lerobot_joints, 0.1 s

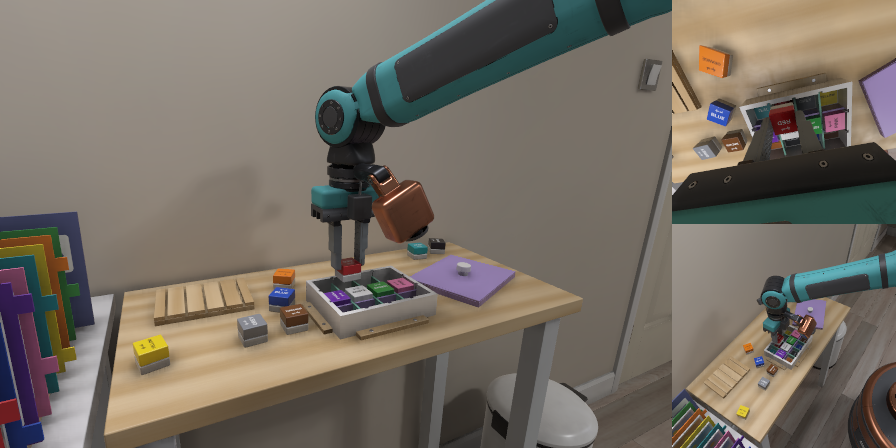R joints -14 9 103 0 68 -158, 706 159 73, 0 0 -100, -14 -99 0, 32. Camera 234 505 294, 80 -54 -27, -56 -83 1
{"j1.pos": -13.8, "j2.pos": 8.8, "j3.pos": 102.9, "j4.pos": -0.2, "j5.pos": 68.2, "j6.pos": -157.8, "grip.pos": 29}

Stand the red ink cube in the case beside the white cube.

{"j1.pos": -13.9, "j2.pos": 9.3, "j3.pos": 104.0, "j4.pos": -0.2, "j5.pos": 66.6, "j6.pos": -157.8, "grip.pos": 20}
